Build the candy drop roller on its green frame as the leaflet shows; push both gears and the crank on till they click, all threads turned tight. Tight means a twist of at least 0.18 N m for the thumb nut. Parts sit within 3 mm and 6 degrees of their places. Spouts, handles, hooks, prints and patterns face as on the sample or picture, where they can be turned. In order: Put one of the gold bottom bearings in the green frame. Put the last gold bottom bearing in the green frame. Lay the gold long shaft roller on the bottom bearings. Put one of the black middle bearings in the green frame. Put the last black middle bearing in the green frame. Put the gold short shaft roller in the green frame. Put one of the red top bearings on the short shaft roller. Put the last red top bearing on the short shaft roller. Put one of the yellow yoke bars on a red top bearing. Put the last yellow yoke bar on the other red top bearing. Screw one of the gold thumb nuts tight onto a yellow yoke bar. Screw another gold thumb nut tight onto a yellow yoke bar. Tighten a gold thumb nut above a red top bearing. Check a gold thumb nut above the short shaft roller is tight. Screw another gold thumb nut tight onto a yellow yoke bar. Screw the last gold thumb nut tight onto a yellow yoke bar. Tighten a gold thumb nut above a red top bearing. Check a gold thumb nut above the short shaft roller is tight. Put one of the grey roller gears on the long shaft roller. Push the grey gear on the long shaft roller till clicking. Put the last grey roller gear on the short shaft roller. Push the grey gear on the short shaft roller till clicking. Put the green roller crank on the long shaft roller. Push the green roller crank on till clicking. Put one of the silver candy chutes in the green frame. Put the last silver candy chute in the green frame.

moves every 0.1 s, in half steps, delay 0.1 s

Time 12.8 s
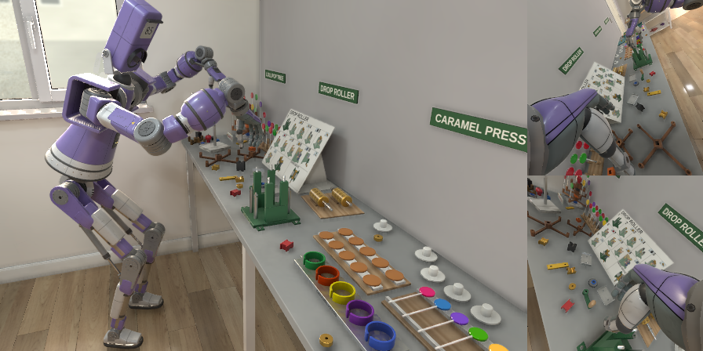C521 R484592576496600495562506578039t515520624i521574625m504574625r488575622e412577538 L445570714500600500427500568096t515512623i521394624m504394625r487393622e368559756

B513519470
B510516476
B508512482
B505508488
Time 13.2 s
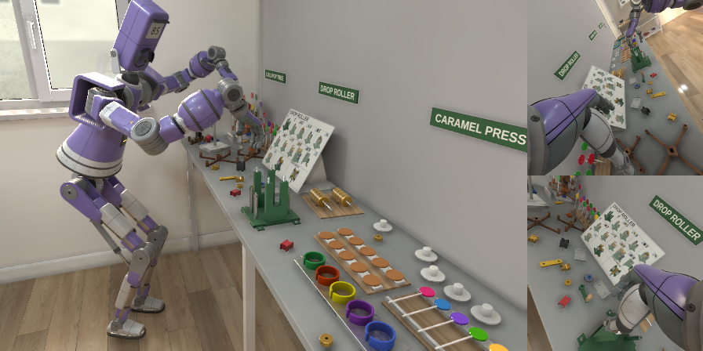C521 R485592571495600495568507573039t515520624i521574625m504574625r488575622e410577539 L457570712500600500433500574096t515512623i521394624m504394625r487393622e385559761

B503504494
hold
hold
hold
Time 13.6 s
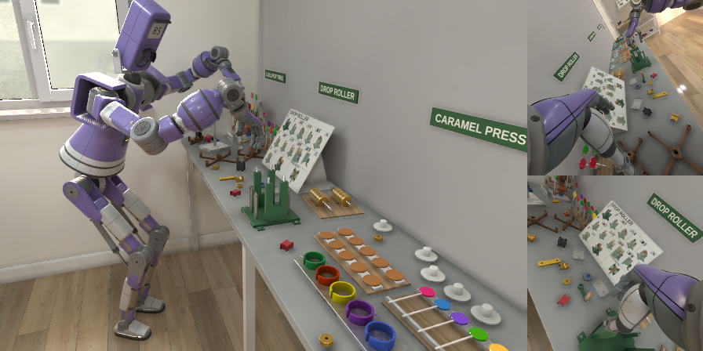C521 R485592570495600495569507572039t515520624i521574625m504574625r488575622e409577539 L459570711500600500434500575096t515512623i521394624m504394625r487393622e390559762

hold
R498508511500512500500
R495516526500526500500
R492528541500542500500
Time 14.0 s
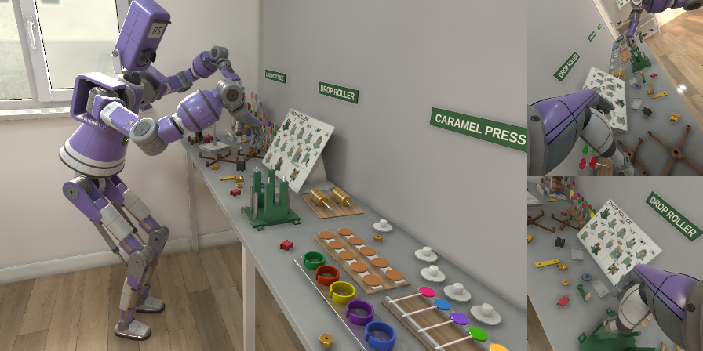C521 R485593571495600496573507568039t515520624i521574625m504574625r488575622e409577539 L459570711500600500434500575096t515512623i521394624m504394625r487393622e390559762

R491532555500554500500
R489540562500562500500
R489542566500566500500
R489540566500568500500
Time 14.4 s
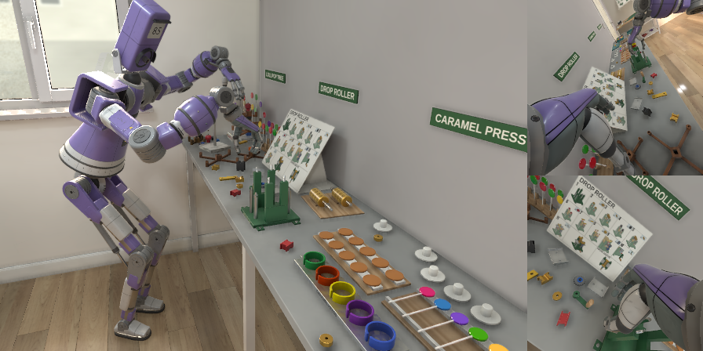C521 R483600582494600497593507536039t515520624i521574625m504574625r488575622e407583540 L459570711500600500434500575096t515512623i521394624m504394625r487393622e390559762

R489540566502568499500
R489542566502568499500
R489540566500568500500
R490538564500566500500
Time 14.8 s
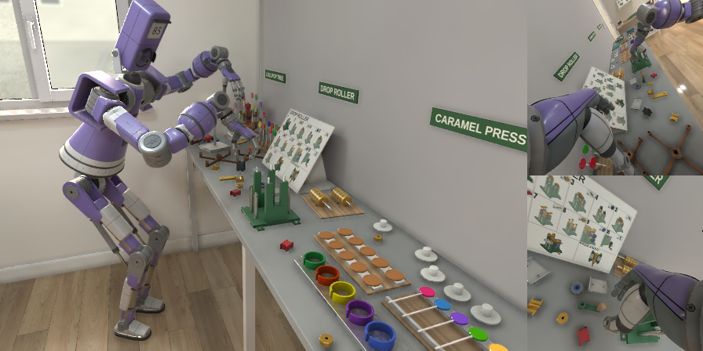C521 R480609596494600501599506489039t515520624i521574625m504574625r488575622e410590547 L459570711500600500434500575096t515512623i521394624m504394625r487393622e390559762

R489542566500566500500
R488542564500566500500
R487540569501566502500e536490574
R489540568501566502500e549440550
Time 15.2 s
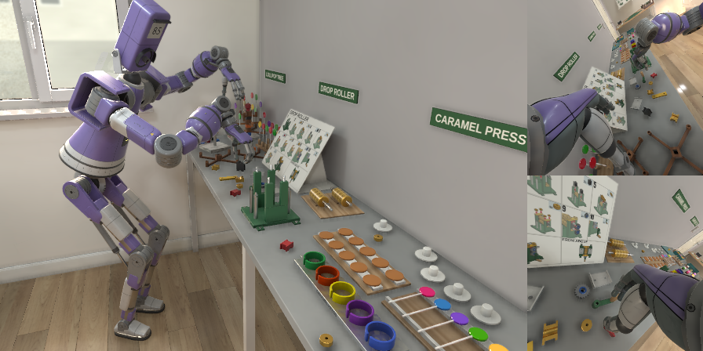C521 R478617609495600504584507446039t515520624i521574625m504574625r488575622e416596563 L459570711500600500434500575096t515512623i521394624m504394625r487393622e390559762

R490540566500568500500e554412548
R488540560500568500500e545422562
R487540562500568500500e535442581
R489544557500562500500e520474587
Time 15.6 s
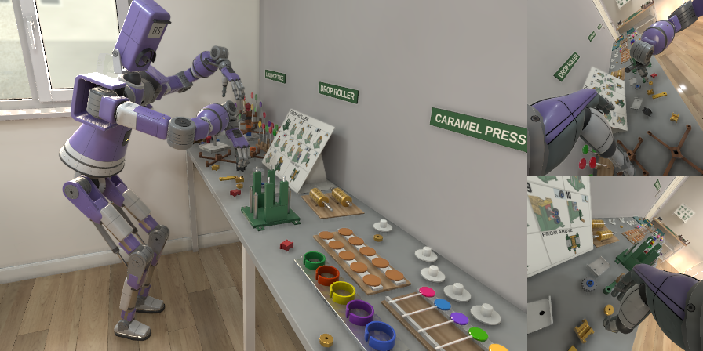C521 R476625622497600506550507413039t515520624i521574625m504574625r488575622e426582575 L459570711500600500434500575096t515512623i521394624m504394625r487393622e390559762

R490548548500552500500e508494578
R493546533502532499500e502498551
R497542514502514499500e502498523
R501526502e502498506
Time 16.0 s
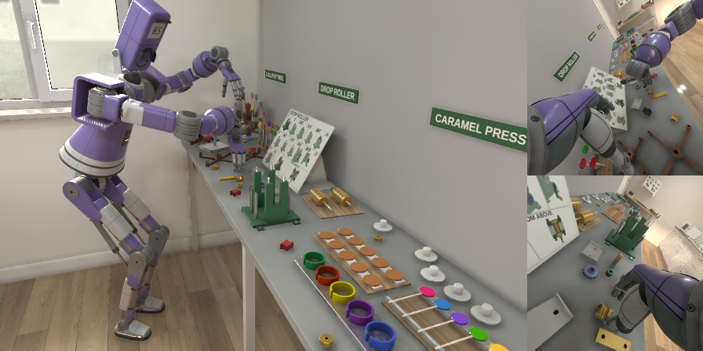C521 R474635631499600506521507402039t515520624i521574625m504574625r488575622e429579590 L459570711500600500434500575096t515512623i521394624m504394625r487393622e390559762

hold
hold
hold
R501518497
R500534496
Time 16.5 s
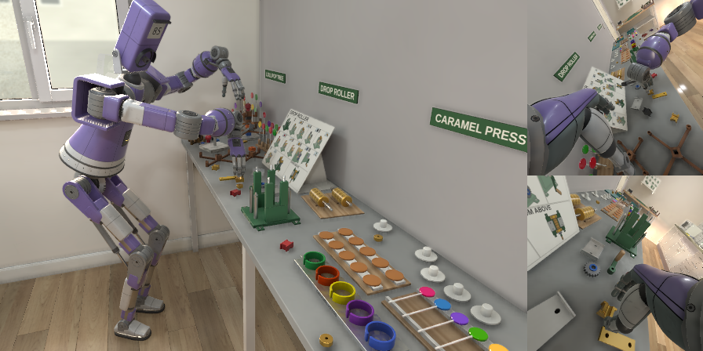C521 R474637631499600507520507402039t515520624i521574625m504574625r488575622e429579591 L459570711500600500434500575096t515512623i521394624m504394625r487393622e390559762

R500542496
R502534499
R500522500
hold
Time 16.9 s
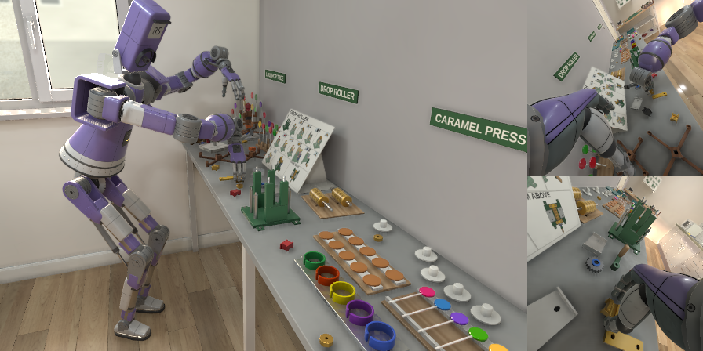C521 R475644630499600507520507402039t515520624i521574625m504574625r488575622e428582591 L459570711500600500434500575096t515512623i521394624m504394625r487393622e390559762

hold
hold
R500502500
R500506500
R500510500
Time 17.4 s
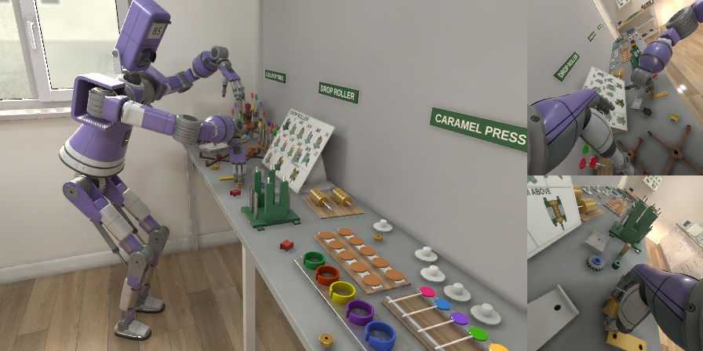C521 R475645630499600507520507402039t515520624i521574625m504574625r488575622e428583591 L459570711500600500434500575096t515512623i521394624m504394625r487393622e390559762

R500510500
R500500500
hold
hold
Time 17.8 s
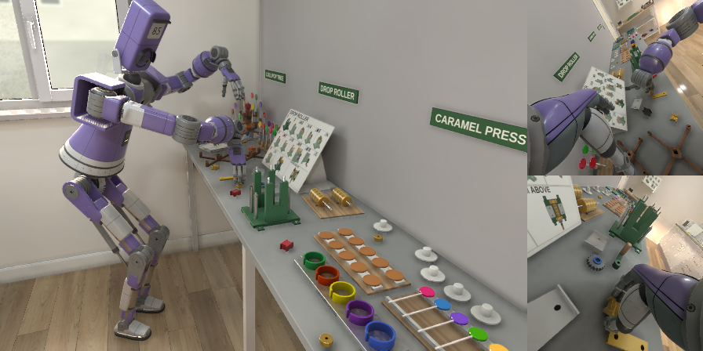C521 R475646630499600507520507402039t515520624i521574625m504574625r488575622e428583592 L459570711500600500434500575096t515512623i521394624m504394625r487393622e390559762

hold
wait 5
Rt500504500i500495500m500495500r500495500
hold
Rt500504500i500495500m500495500r500495500
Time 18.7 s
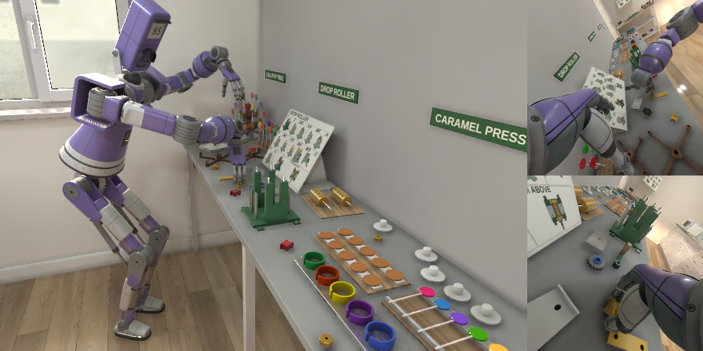C521 R475646630499600507520507402037t515520624i521573625m504573625r488574622e428583592 L459570711500600500434500575096t515512623i521394624m504394625r487393622e390559762

R501500502t500503500i500495500m500495500r500495500
Rt500503500i500495500m500495500r500495500
Rt500503500i500495500m500495500r500495500
Rt500503500i500495500m500495500r500495500
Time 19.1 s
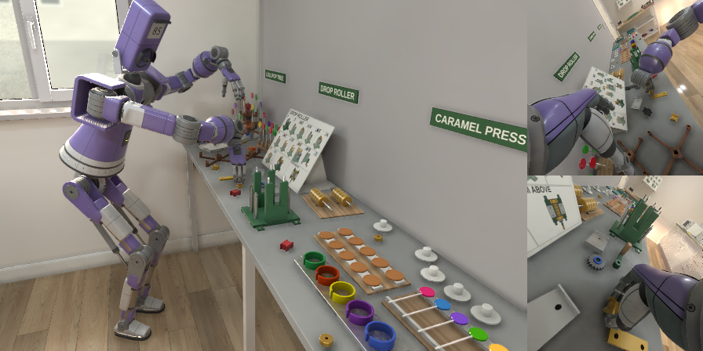C521 R475646630499600507520507402026t515525624i521566625m504566625r488567622e428583592 L459570711500600500434500575096t515512623i521394624m504394625r487393622e390559762

Rt499500500i500495500m500495500r500495500
Rt500503499i500498499m500499499r500495500
Rt501511498i500496499m500499499
Rt501518495i500494497m500498498
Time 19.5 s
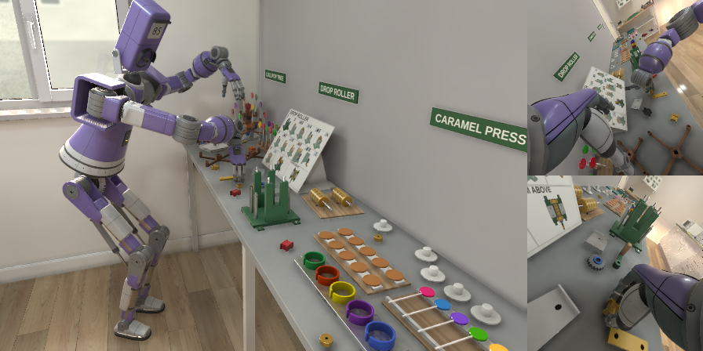C521 R475646630499600507520507402022t515525624i521562626m504562626r488561622e428583592 L459570711500600500434500575096t515512623i521394624m504394625r487393622e390559762

Ri500492497m500496498r500497499
Rt501517495i499490497m500494498r500496498
Ri499489497
hold
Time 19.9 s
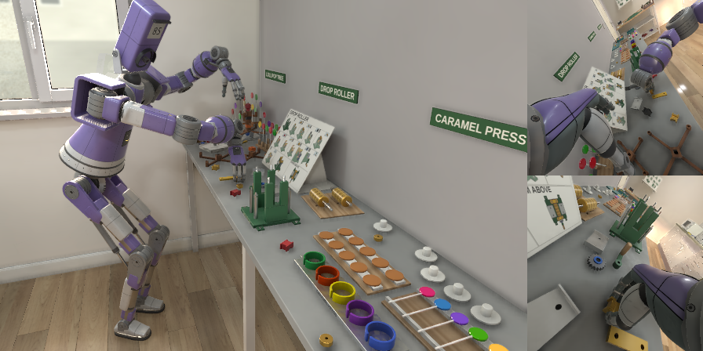C521 R475646630499600507520507402020t516528624i521563625m504563625r487559622e428583592 L459570711500600500434500575096t515512623i521394624m504394625r487393622e390559762

Rt500516496r501498500
hold
R500488500
R500468500
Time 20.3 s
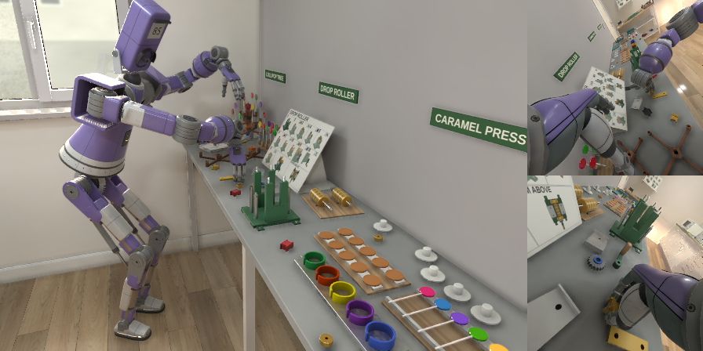C521 R475646631499600507520507402020t516527624i521563625m504562625r488559622e428583592 L459570711500600500434500575096t515512623i521394624m504394625r487393622e390559762

R504442492
R508424482e515442477
R519416459498498501500e518410463
R529424429498496501500e511404443
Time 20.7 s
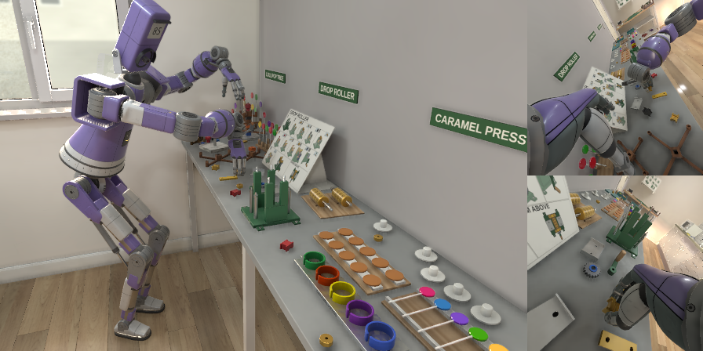C521 R475636629499600507520507402020t516527624i521563625m504562625r488559622e429578589 L459570711500600500434500575096t515512623i521394624m504394625r487393622e390559762

R537438405501494502500e500430427
R542442390501494502500e492450422
R543446388501494502500e484462423
R545446387500494500500e484464434
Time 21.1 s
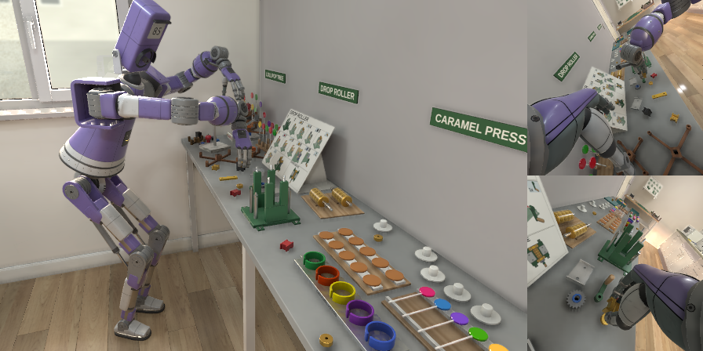C521 R482622611498600507524507403020t516527624i521563625m504562625r488559622e430562575 L459570711500600500434500575096t515512623i521394624m504394625r487393622e390560761

R546446389500492500500e479466437
R545448387500492500500t499517495i500490497r500497499e480470446
R545446387499492498500e480474452
R545444387499494498500e482474462
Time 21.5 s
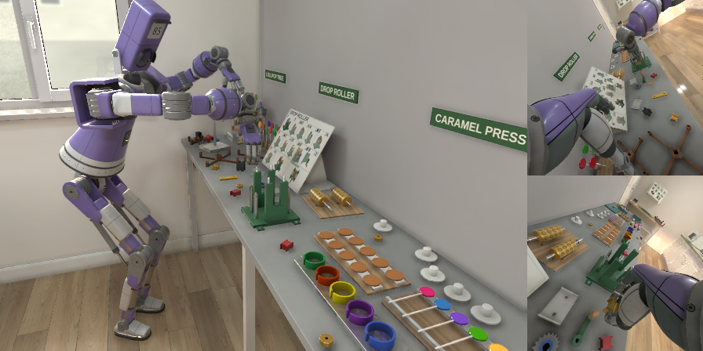C521 R491611588497600507529508405020t516527624i521563625m504562625r488559622e426555563 L459570711500600500434500575096t515512623i521394624m504394625r487393622e390559762

R542454390500494500500e485480471
R539468404500494500500e489488483
R528496427e494502489
R516518462497498499500e498518494
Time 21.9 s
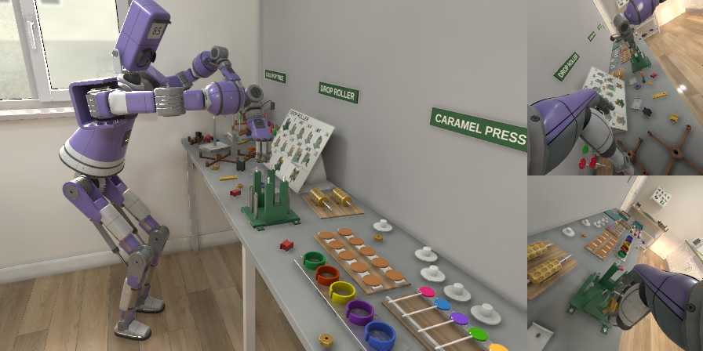C521 R500602566497600507533508406020t516528624i521563625m504563625r487559622e423551557 L459570711500600500434500575096t515512623i521394624m504394625r487393622e390559762

R505530490497498499500
hold
R501504502
R500500500
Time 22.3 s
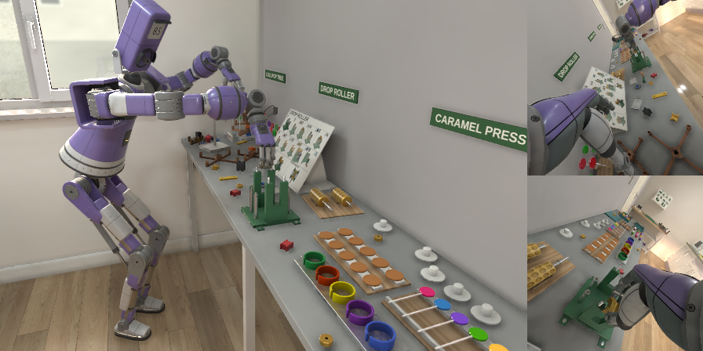C521 R502606561497600506535507406020t516528624i521563625m504563625r487559622e423554556 L459570711500600500434500575096t515512623i521394624m504394625r487393622e390559762

hold
R500502500502498499500
R499506498502496499500
R499510496502494499500
R499512496
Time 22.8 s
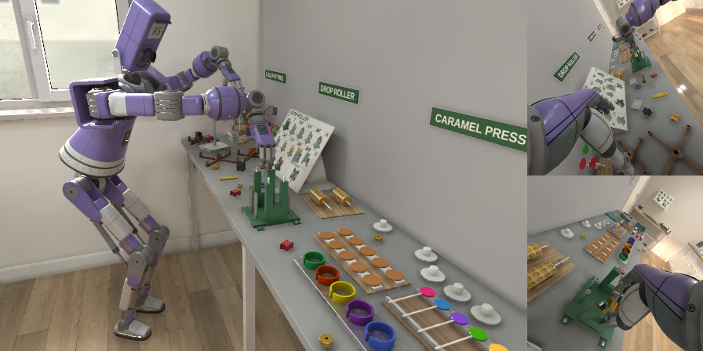C521 R502606561498600507536507407020t516528624i521563625m504563625r487559622e422555555 L459570711500600500434500575096t515512623i521394624m504394625r487393622e390559762

R497512499500496500500
R500512500
R500510500
R501510502
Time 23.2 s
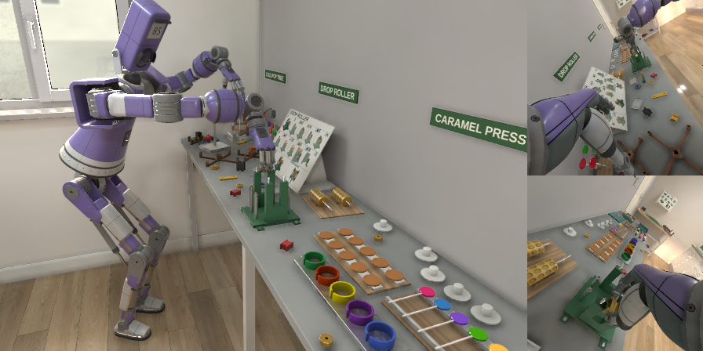C521 R501609561497600507539507408020t516528624i521563625m504563625r487559622e422556554 L459570711500600500434500575096t515512623i521394624m504394625r487393622e390559762

R501508502
R500506500
hold
R500500500
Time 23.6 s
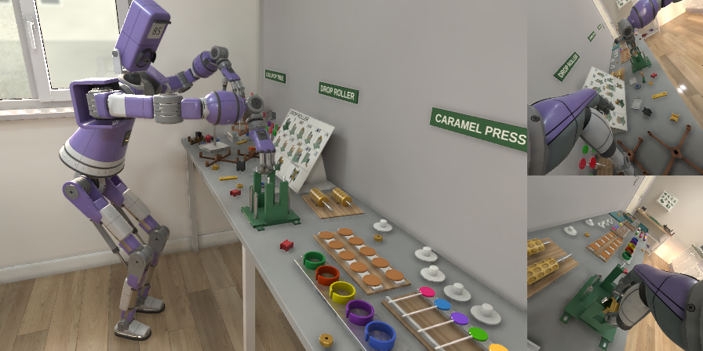C521 R502610561497600507539507408020t515528624i521563625m504563625r487559622e422557554 L459570711500600500434500575096t515512623i521394624m504394625r487393622e390559762

hold
R500504500
R500518500
R500534500
R500544500
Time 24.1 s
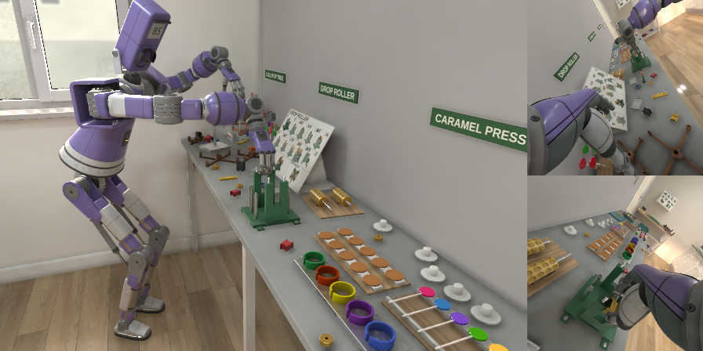C521 R502612561497600507539507408020t515528624i521563625m504563625r487559622e422558554 L459570711500600500434500575096t515512623i521394624m504394625r487393622e390559762

R500546500
R500548500
R501546502
R501542502e500514504
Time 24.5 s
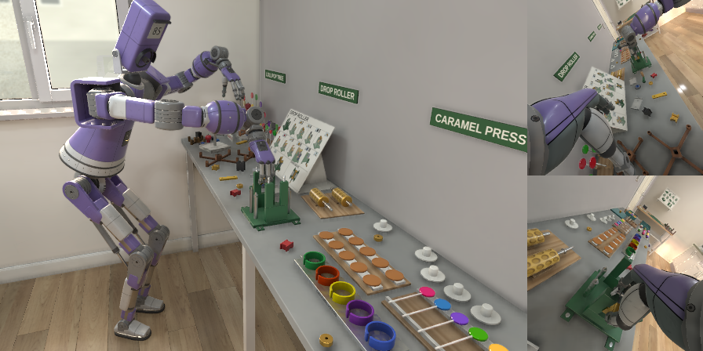C521 R501621561497600507539507408020t515528624i521563625m504563625r487559622e422563554 L459570711500600500434500575096t515512623i521394624m504394625r487393622e390559762

R500532500
R500522500
R500514500
hold
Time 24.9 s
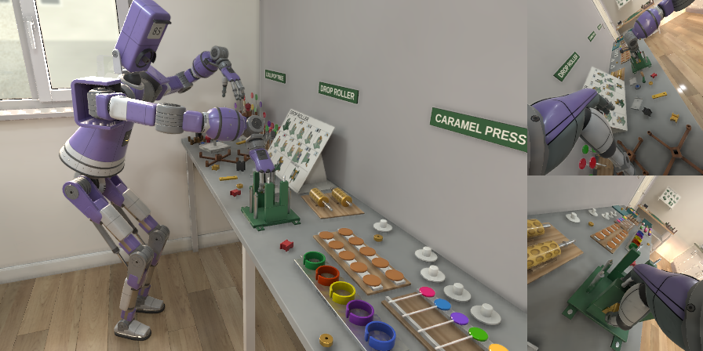C521 R501629561497600507539507408020t515528624i521563625m504563625r487559622e422566555 L459570711500600500434500575096t515512623i521394624m504394625r487393622e390559761

hold
hold
R500500500t499510497i499494498m500497499
Rt500502500i500499500m500499500r500499500
Rt500499500i500501500m500501500r500501500
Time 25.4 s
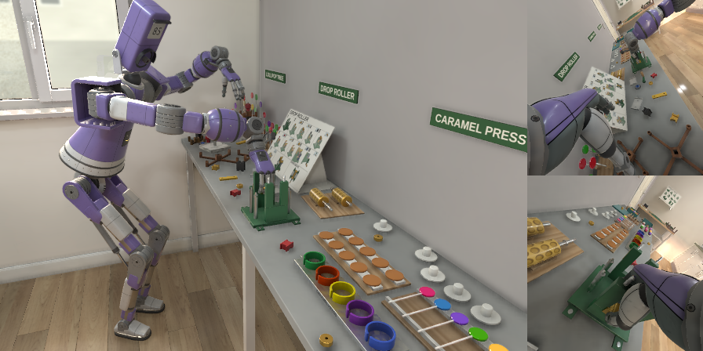C521 R502629561497600507539507408021t515527624i521563625m504563625r487559622e422566555 L459570711500600500434500575096t515512623i521394624m504394625r487393622e390559761

Rt500499500i500502500m500502500r500502500
Rt500499500i500502500m500502500r500503500
Rt500498500i500502500m500503500r500503500
Rt500494500i500508500m500508500r500510500
Rm500508500r500511500
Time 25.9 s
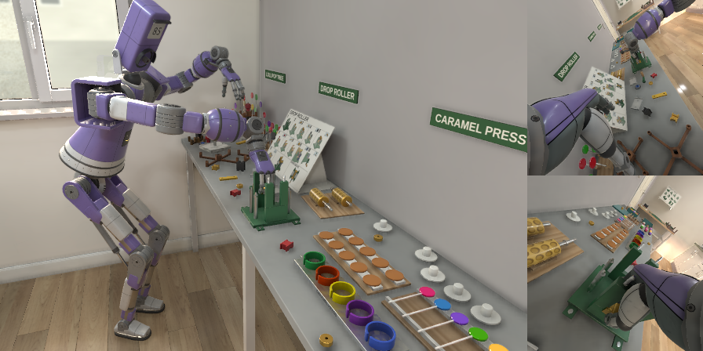C521 R501629561497600507539507408026t515525624i521566626m504565626r487562622e422566555 L459570711500600500434500575096t515512623i521394624m504394625r487393622e390559761

Rt500497500r500509500
hold
hold
hold
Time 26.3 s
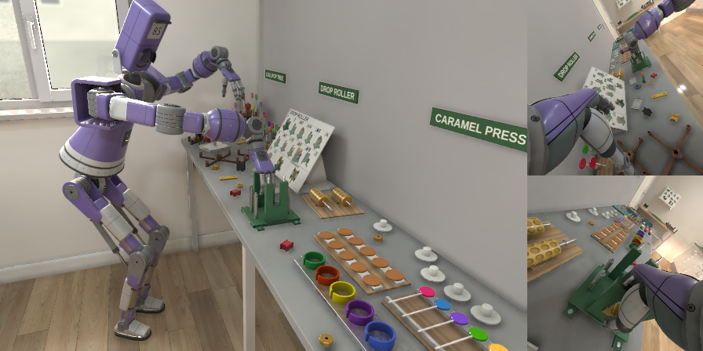C521 R501629561497600507539507408038t515520624i521573625m504573626r487573622e422566555 L459570711500600500434500575096t515512623i521394624m504394625r487393622e390559761

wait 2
R500494500 L498502505
R500476500 L491508521
R500450500 L481518541503498501500
R500422500 L471530566503498503500
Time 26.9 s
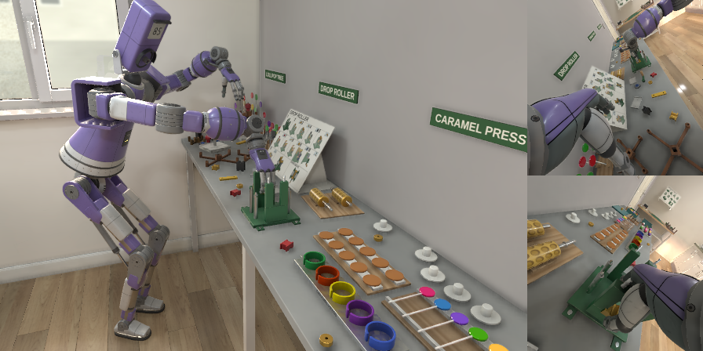C521 R502626561497600507539507408038t515520624i521573625m504573626r487574622e422565555 L458571714500600500434500575096t515512623i521394624m504394625r487393622e387557762

R498408501 L463536582503498503500
R500400500e497448497 L459540596503496503500
R496404500500496500500e493446492 L458542599503496503500
R485412495500488500500 L460542594504498505500
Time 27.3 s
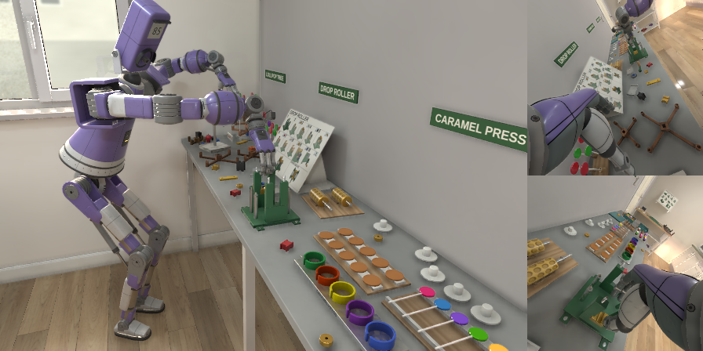C521 R501607561498600507539507408038t515520624i521573625m504573626r487574622e422557554 L451579731498600503432496573096t515512623i521394624m504394625r487393622e368542763

R466432489500476500500 L467536577504498505500
R443446479499460498500 L475524554
R424458473497444499500 L485514533
R412464471497438499500 L493506515
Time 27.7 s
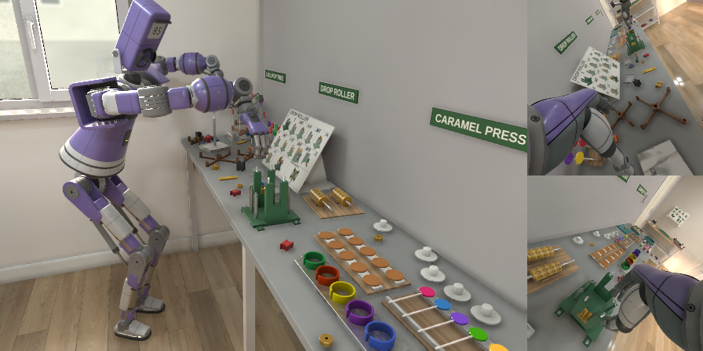C521 R493594558497600505557506418038t515520624i521573625m504573626r487574622e414549544 L445585746496600504432494573096t515512623i521394624m504394625r487393622e360539762

R410466472497436499500e394494410 Le500500500
R411466474500436500500e392498423
R410464472500434500500e387506431
R410464472499434498500e390510445
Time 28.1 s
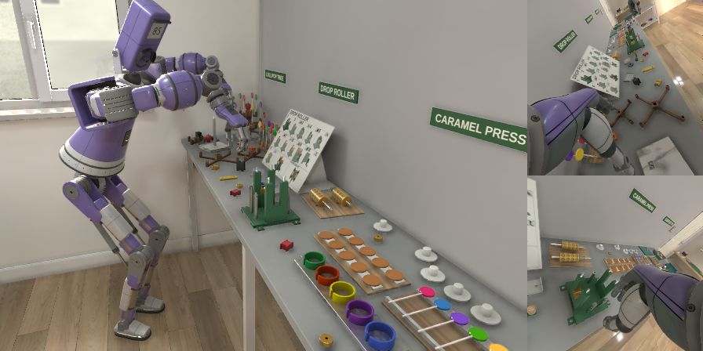C521 R475587552497600502588504452038t515520624i521573625m504573626r487574622e393548525 L444586747495600505432494573096t515512623i521394624m504394625r487393622e359539762

R412466471499436498500e391514455
R412466471500436500500e396514466
R410464470502434499500
R412464471501436497500
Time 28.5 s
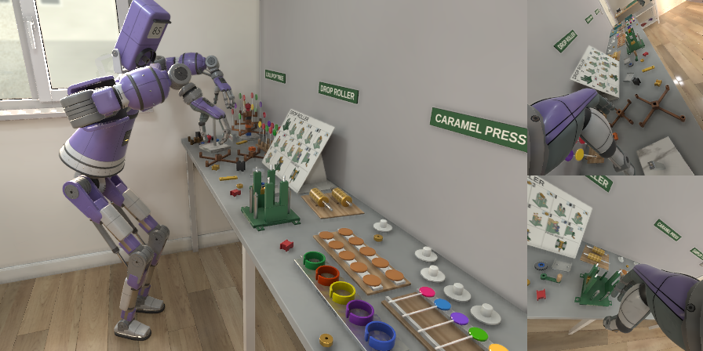C521 R456579547498600500600502496038t515520624i521573625m504573626r487574622e371551515 L444586747495600505432494573096t515512623i521394624m504394625r487393622e359539762

R414464470501438497500
R417466473502440499500
R426470474502446499500
R445478480502458499500
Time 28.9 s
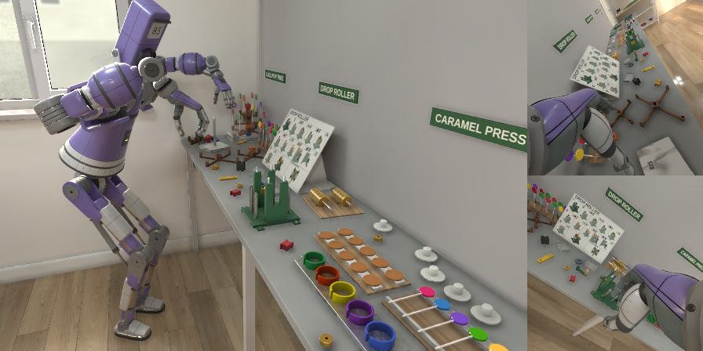C521 R439572541500600500593500538038t515520624i521573625m504573626r487574622e354554513 L444586747495600505432494573096t515512623i521394624m504394625r487393622e359539762

R465486487501472502500
R485494495
hold
R502500499500500500500
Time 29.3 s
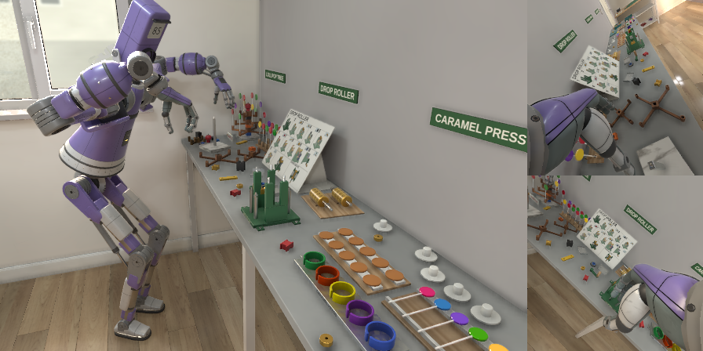C521 R433570539500600500585500553038t515520624i521573625m504573626r487574622e349555513 L444586747495600505432493573096t515512623i521394624m504394625r487393622e359539762

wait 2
R500500500
B501498501
B502495503
B503492505
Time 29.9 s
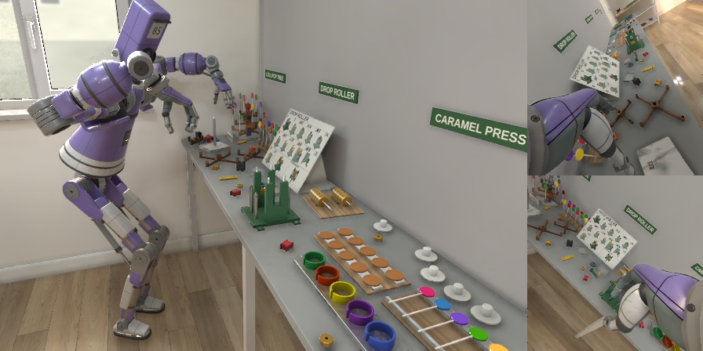C521 R433570539500600500585500553038t515520624i521573625m504573626r487574622e349555513 L444586747495600505431494573096t515512623i521394624m504394625r487393622e359539762

B505489506
B506486508
B507483510
B508481511
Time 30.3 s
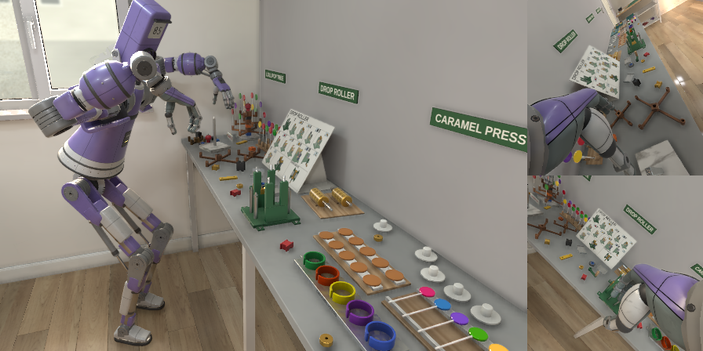C521 R436570536500600500584500554038t515520624i521573625m504573626r487574622e353555509 L443586744495600505430494571096t515512623i521394624m504394625r487393622e358539757

B509479512
B510476514
B512473516
B513471517
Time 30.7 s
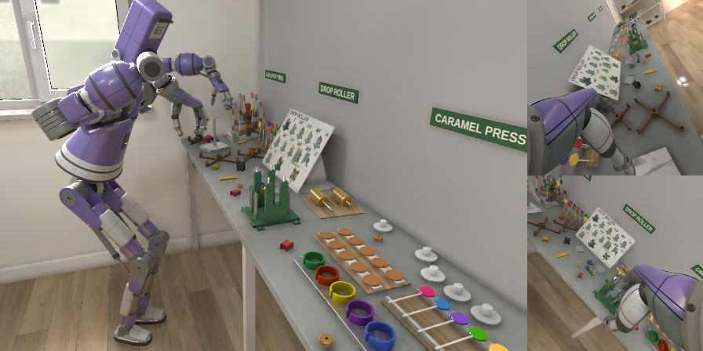C521 R443570530500600500582500557038t515520624i521573625m504573626r487574622e360555500 L442586738495600504427494568096t515512623i521394624m504394625r487393622e356539749

B513469518
B514467519
B515465520
B516464521
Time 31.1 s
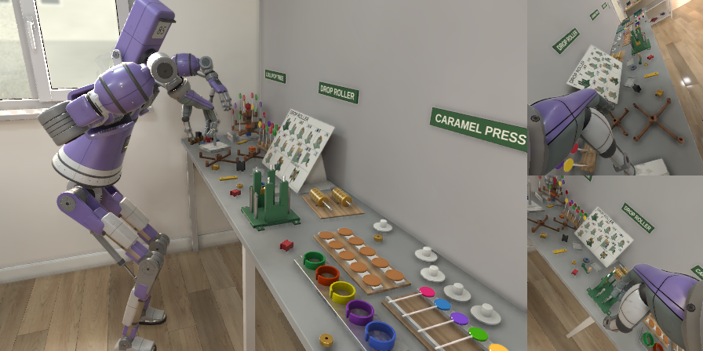C521 R452570521500600500579500562038t515520624i521573625m504573626r487574622e371555488 L440586729495600504424494565096t515512623i521394624m504394625r487393622e354539736

B516463522
B517462523
B517461523
B518459524
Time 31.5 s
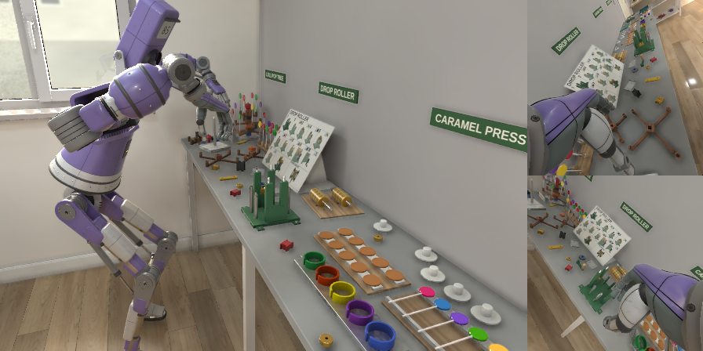C521 R464570512500600500575500567038t515520624i521573625m504573626r487574622e385555474 L439586719495600504420494560096t515512623i521394624m504394625r487393622e353539721

B518459524
B519458525
B518459524
B518458524
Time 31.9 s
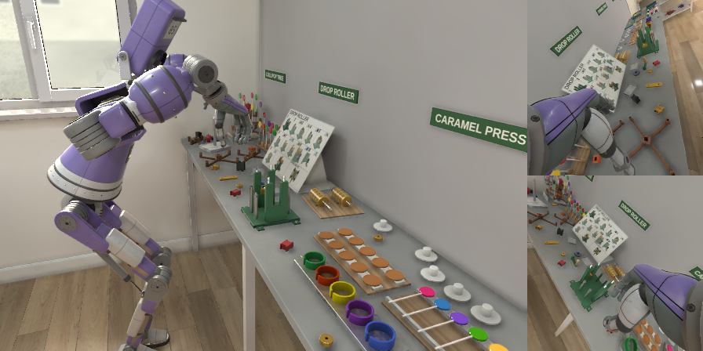C521 R478570503500600500570500572038t515520624i521573625m504573626r487574622e401555460 L439585708494600504416493554096t515512623i521394624m504394625r487393622e353539704

B518457525
B518458525
B518459524
B518460523
